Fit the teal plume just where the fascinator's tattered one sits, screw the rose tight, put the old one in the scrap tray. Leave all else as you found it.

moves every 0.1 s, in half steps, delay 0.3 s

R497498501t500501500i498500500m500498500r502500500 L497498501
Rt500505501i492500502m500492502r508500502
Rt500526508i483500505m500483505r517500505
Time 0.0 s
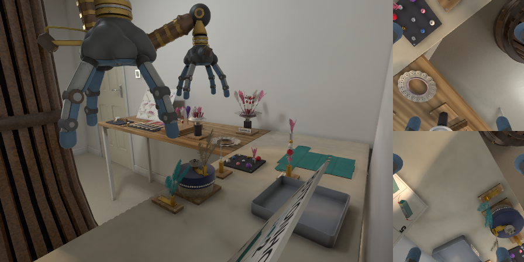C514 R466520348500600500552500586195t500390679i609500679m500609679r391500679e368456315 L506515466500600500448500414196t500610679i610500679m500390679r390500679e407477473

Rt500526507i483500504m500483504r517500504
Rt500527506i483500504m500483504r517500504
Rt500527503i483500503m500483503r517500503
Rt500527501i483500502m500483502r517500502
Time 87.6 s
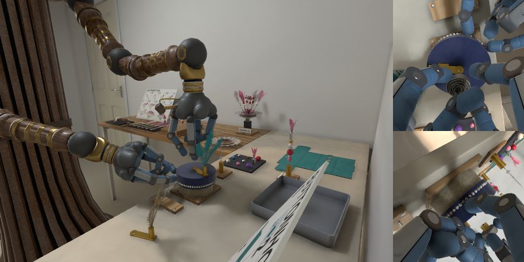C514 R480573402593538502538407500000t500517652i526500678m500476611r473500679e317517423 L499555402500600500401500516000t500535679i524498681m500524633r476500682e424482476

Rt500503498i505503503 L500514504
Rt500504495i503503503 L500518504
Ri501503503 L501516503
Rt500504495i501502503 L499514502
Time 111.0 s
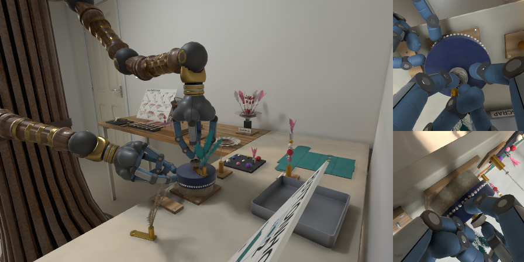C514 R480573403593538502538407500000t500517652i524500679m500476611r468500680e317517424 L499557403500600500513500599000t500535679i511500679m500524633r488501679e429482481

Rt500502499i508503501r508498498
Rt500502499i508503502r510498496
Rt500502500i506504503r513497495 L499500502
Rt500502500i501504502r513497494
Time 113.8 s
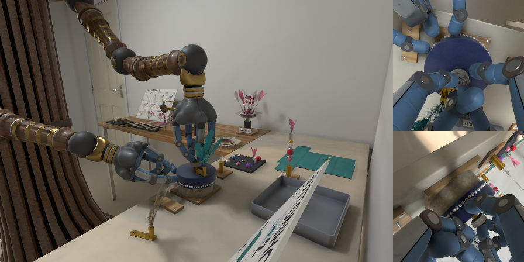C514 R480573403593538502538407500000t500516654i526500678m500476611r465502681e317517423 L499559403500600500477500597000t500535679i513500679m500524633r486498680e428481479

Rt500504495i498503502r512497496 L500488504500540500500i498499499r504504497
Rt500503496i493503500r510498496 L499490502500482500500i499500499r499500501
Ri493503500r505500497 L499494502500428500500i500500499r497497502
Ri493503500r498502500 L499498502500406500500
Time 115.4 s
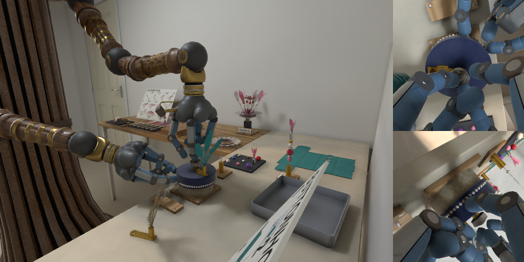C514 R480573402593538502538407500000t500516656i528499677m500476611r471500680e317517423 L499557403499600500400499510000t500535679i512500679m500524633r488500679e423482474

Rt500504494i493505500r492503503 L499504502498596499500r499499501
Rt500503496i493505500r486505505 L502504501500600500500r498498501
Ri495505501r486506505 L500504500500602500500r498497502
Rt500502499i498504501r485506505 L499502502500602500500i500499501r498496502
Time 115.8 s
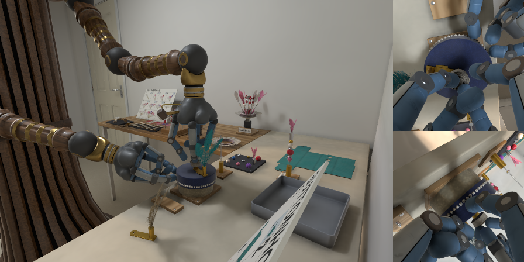C514 R480573402593538502538407500000t500516655i527500678m500476611r480498676e317517423 L499559403500600500402500519000t500535679i512500679m500524633r488501678e424482475

Ri501503501r490504503 L499502502499600502500
Rt500502499i504503500r499500500 L499502502499600502500r500497500
Ri507502500r508496498 L499502502500600500500r502499498
Rt500504495i507502500r510496497 L499502502500600500500r503501498
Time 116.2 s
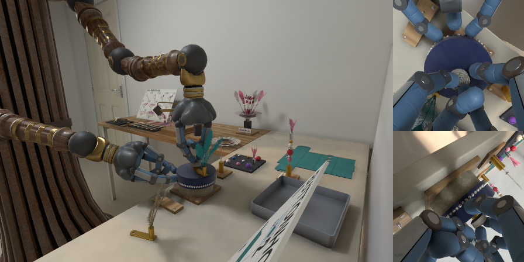C514 R480573403593538502538407500000t500516654i524501679m500476611r466503681e317517424 L499559403500600501443500582000t500535679i512500679m500524633r487499680e426482477

Ri508502501r508497497 L499502502499596502500i501500499r503503497
Rt500504495i506503503r510497496 L501494503499574502500r504504497
Rt500503496i501503503r513497495 L500488504500540500500r504504497
Ri494504501r512498495 L498488503498482499500i500501500r501501500
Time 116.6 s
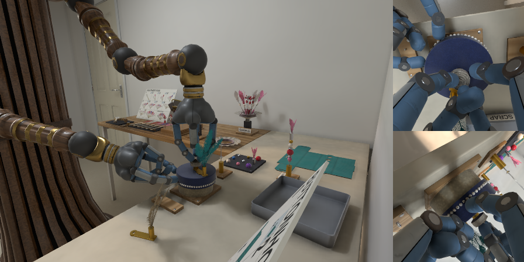C514 R480573402593538502538407500000t500516655i528500678m500476612r467502681e317517423 L499559403500600500515500599000t500535679i512500679m500524633r486498680e429481480

Ri493504500r507500497 L498494503500430500500r499498501
Ri493504500r496502501 L499498502500440500500r498497502
Ri494504500r487504505 L498498499500476500500
Rt500502499i496504501r485506506 L499500502500496500500
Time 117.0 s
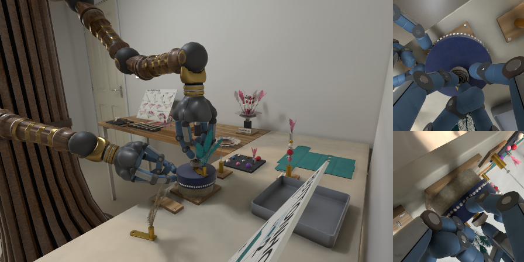C514 R480573402593538502538407500000t500517652i528500678m500476611r480498676e317517423 L499557403500600500539500592000t500535679i513500678m500524633r490503677e430481481

Ri498503501r484506506
Rt500502499i501503501r486505504
Rt500502500i504502501r493502503
Rt500502500i506502501r504498499 L500498500500484500500
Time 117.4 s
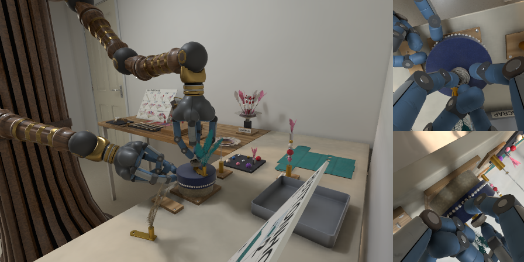C514 R480573403593538502538407500000t500517652i524501679m500476611r472500679e317517424 L499557403500600500512500599000t500535679i513500679m500524633r488500679e429481480

Ri508502501r510496497 L499498502500446500500
Rt500504495i508503502r510496497 L499498502500414500500
Ri508503503r508497497 L497500501500404500500
Rt500504495i504504504r510497496 L497498501501402498500
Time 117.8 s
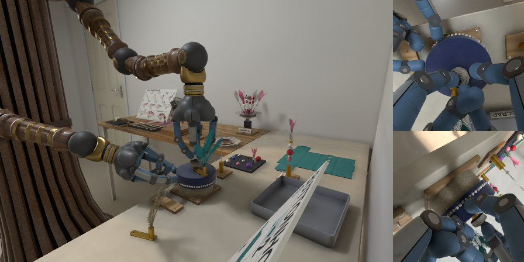C514 R480573403593538502538407500000t500515656i526500678m500476612r462504683e317517423 L499557403499600500508500600000t500535679i513500679m500524633r488500679e429481480

Rt500503496i500504502r506499497 L499498502501402498500
Ri496504501r501500500 L499498502500402500500
Rt500502498i495504501r497501501 L499500502500404500500
Ri495504501 L499500502500404500500
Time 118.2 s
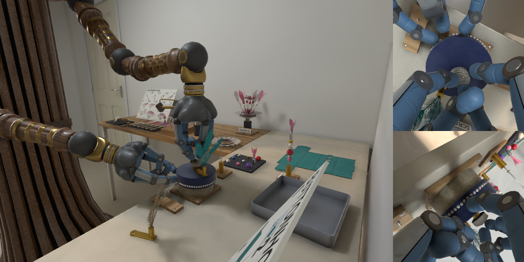C514 R480573402593538502538407500000t500517653i529500678m500476611r474499679e317517423 L499557403500600500441500581000t500535679i513500679m500524633r488500679e426482477

Rt500502499r494502502 L499504502500416500500
Rt500502499i499504501r493503503 L499512502500442500500
Rt500502500i502504501r494503503 L499512502501490498500
Ri505504501 L499504502501552498500
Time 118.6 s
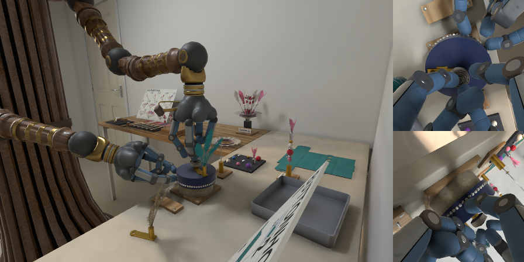C514 R480573403593538502538407500000t500517653i525500679m500476611r474499678e317517423 L499557403499600500402500518000t500535679i513500679m500524633r488500679e423482475

Ri507504501r500501500 L499502502500588500500
Rt500504495i508504501r504500499 L499502502499598502500r499499500
Rr507499497 L499502502499602502500r499498500
Rt500504495i506503503r509498496 L499502502500602500500r499497500
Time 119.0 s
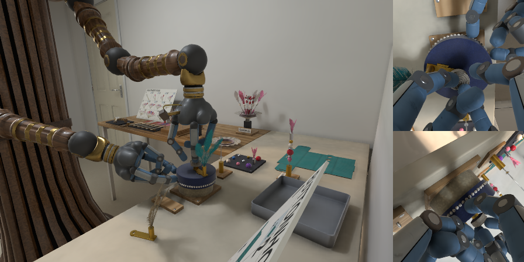C514 R480573403593538502538407500000t500515655i526500679m500476612r469501681e317517423 L499559403500600501401500511000t500535679i513500679m500524633r488501679e423482474

Rt500503496i503503503r510497495 L499502502500600500500r500496501
Ri496500502r498500501 L499500502499600502500r501496501
Ri493500500 L499500502499600502500i499499501r502497501
Ri493500500 L499502502499600502500r502498500
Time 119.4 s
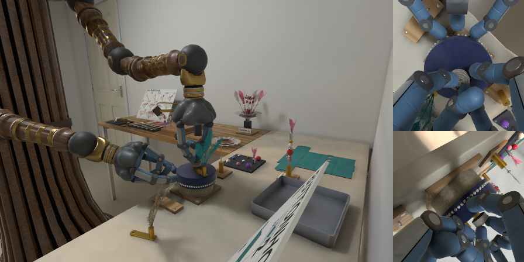C514 R480573402593538501538407500000t500517653i529500678m500476611r475500678e317517423 L499559403500600501435499576000t500535679i513500679m500524633r487500679e426482477

Rt500502498i495501501r493502503 L499502502499600502500r503500499
Rt500502499i498502501r490503504 L499498502499584502500i498500499r503502497
Ri500502501r489504504 L499490502500558500500r500504498
Rt500502499i504503500r492504502 L499488502500512500500r498504499
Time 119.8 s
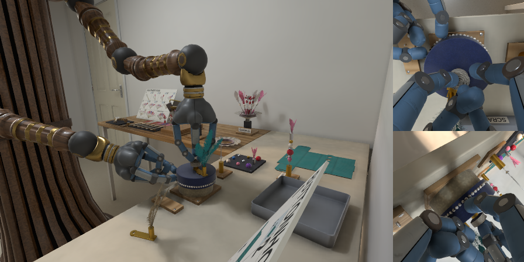C514 R480573403593538502538407500000t500517652i525499679m500476611r476499678e317517423 L499559403500600501506499600000t500535679i513500680m500524633r487498680e429481479

Rt500502500i506503500r499502500 L497492501500450500500i500500499r498501500
Rt500502500i507503500r506500498 L499496502500412500500i501500500r500499501
Ri508504502r507498498 L499498502500404500500
Rt500504495i506504503r512495496 L499498502500402500500r501499500
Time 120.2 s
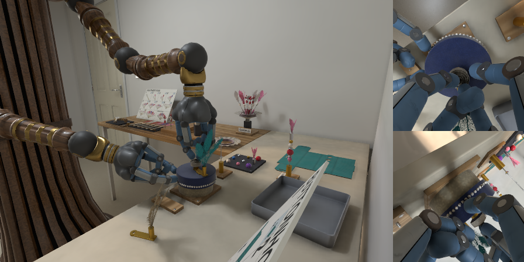C514 R480573403593538502538407500000t500517653i525500679m500475611r465502681e317517423 L499557403500600501545500589000t500535679i511500679m500524633r488502678e430481481

Ri501504503r514494494 L497498501500402500500
Rt500504495i495504501r513495494 L499498502501402498500r500499500
Rt500503496i493505500r501500500 L499498502501402498500
Ri493505500r494503503 L499500502500402500500
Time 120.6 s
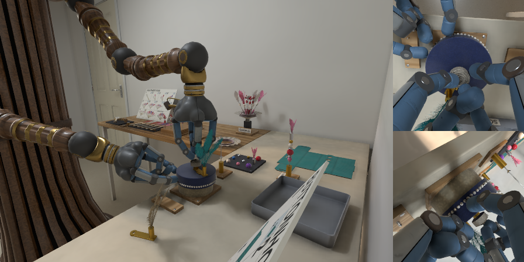C514 R480573402593538501538407500000t500516655i529500677m500476612r471501680e317517423 L499557403499600500475499597000t500535679i512500679m500524633r488501679e427482478

Rr492503504 L499500502500404500500
Rt500502498i497504501r489505504 L499498502501404498500
Rt500502499i500504501r487506504 L499502502501416498500
Ri503503502r486506504 L499512502500442500500
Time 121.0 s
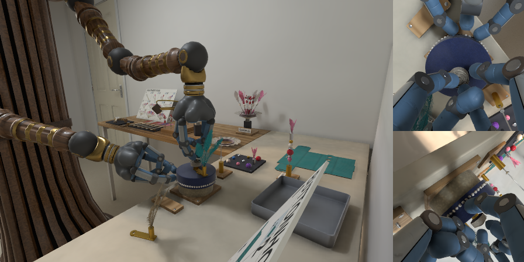C514 R480573403593538502538407500000t500517652i525500678m500476611r479497676e317517423 L499557403499600500415499553000t500535679i512500679m500524633r488500679e425482476

Rt500502499i506503501r492503502 L499512502500492500500
Rt500502500i508502502r502498500 L499504502500552500500
Rt500502500i509503502r508496498 L499504502498588499500
Rt500502500r509496497 L499504502498598499500r500498500
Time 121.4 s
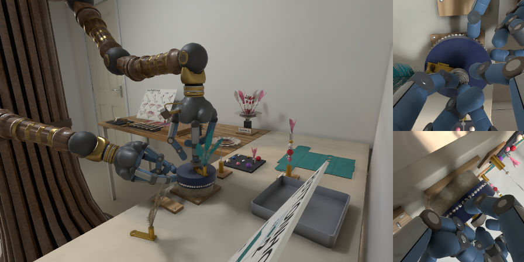C514 R480573403593538502538407500000t500517653i525500679m500476611r465504681e317517423 L499558403499600500400499494000t500535679i512500679m500524633r488500679e423482473

Rt500502500i508504503 L499504502500600500500r500497500
Rt500502499i505504503r504499499 L499502502499600502500r500496500
Rt500504495i501504503 L499502502499600502500r499495501
Ri497504502r501500500 L499502502500602500500r500495500
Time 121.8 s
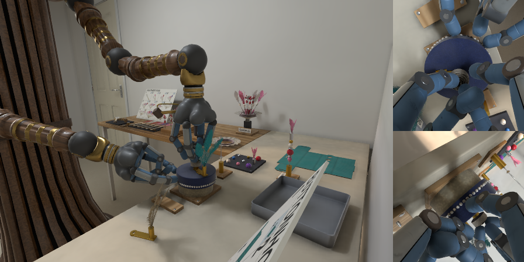C514 R480573402593538502538407500000t500516656i528500678m500476611r469501680e317517423 L499559403500600500411500546000t500535679i512500679m500524633r488501679e424482475

Rt500504495i495504501 L498502503500602500500i500502500r501497500
L498502503499600502500i500504500r502500499
Ri498505501 L499500502499600502500i500505501r503504499
Rt500502498i500505501r501500499 L499496502499586502500r504506498
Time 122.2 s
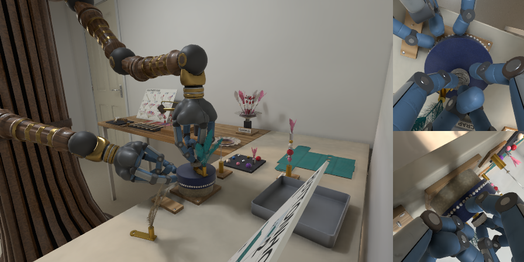C514 R480573403593538502538407500000t500516655i527500678m500476612r473500679e317517423 L499559403500600501468499595000t500535679i512499679m500524633r487497680e427482478

Rt500502499i502505501 L499490502500560500500i499502500r505507497
Rt500503498i505504502r502500499 L499486502500510500500i499498499r505505497
Rt500504495i507504502r500501500 L499490502500450500500i499497499r500499500
Rt500504495i508503502r500500501 L499496502500428500500i500497500r497496502
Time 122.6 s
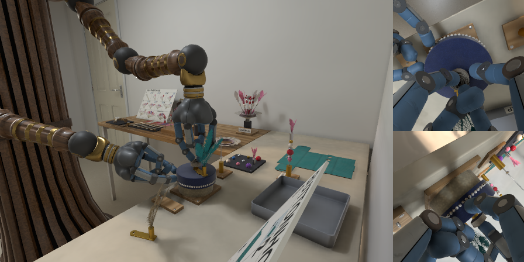C514 R480573403593538502538407500000t500516655i525500679m500476611r472500679e317517423 L499559403500600500539500592000t500535679i513503680m500524633r487500679e430481480

Rt500504495i508503503 L497500501500458500500r497496502
Rt500503496i508503503 L499500502500488500500
Ri506503504r499500500
Ri503504503 Lr499499500
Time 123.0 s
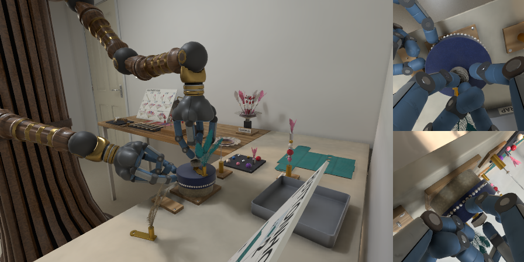C514 R480573402593538502538407500000t500517653i527500678m500476611r473500679e317517423 L499557403500600500518500598000t500535679i512501679m500524633r490502678e429481480

Ri500504502
Rt500502498i499504502
Rt500502499i499504502 L500498504
hold
Rt500502500i502504502r501500500
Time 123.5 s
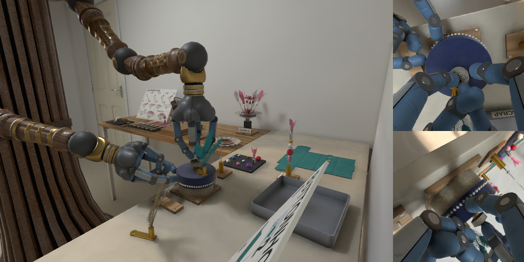C514 R480573403593538502538407500000t500517652i527500678m500476611r473500679e317517423 L499557403500600500513500599000t500535679i512500679m500524633r488500679e429481480

Ri503504502
Rt500502500i505504502r502500499
Rt500503498i507504502 L499498502500498500500
Rt500504495i507504502r500500499 L499498502500466500500
Rt500504495i508505502r499500500 L499498502500426500500
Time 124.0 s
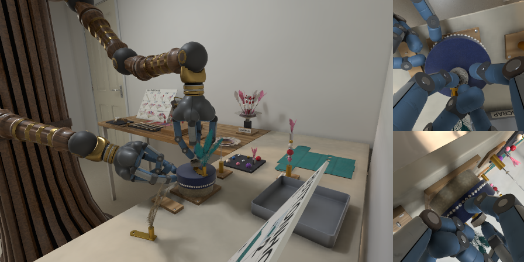C514 R480573403593538502538407500000t500516655i526500679m500476611r473500679e317517423 L499557403500600500513500599000t500535679i512500679m500524633r488500679e429482480

Rt500504495i507505503 L497500501500406500500
Rt500503496 L499500502500402500500
Ri503505503 L499498502501402498500
Ri500504502 L499498502501404498500
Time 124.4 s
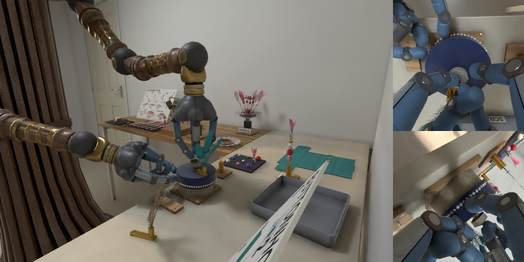C514 R480573402593538502538407500000t500516654i528500678m500476611r473500678e317517423 L499557403499600500484500599000t500535679i512500679m500524633r488500679e428482479

Ri497504502 L499500502500404500500
Rt500502498i497504501 L499500502500402500500
Rt500502499i498504502 L499500502501406498500
Ri500504502 L499506502501430498500
